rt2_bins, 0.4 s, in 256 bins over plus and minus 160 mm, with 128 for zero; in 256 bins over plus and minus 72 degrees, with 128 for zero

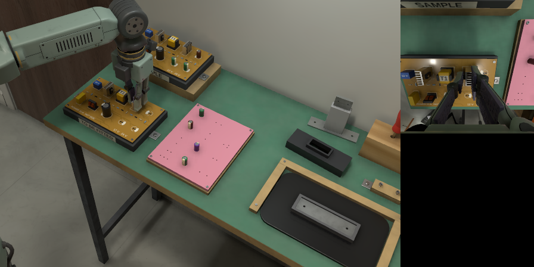R 742 243 919, 1 1 -100, 22 -98 0, 15. Camera 250 -435 1728, 49 45 -75, 71 -71 4

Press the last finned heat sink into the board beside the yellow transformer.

0 128 128 134 128 128 128 238
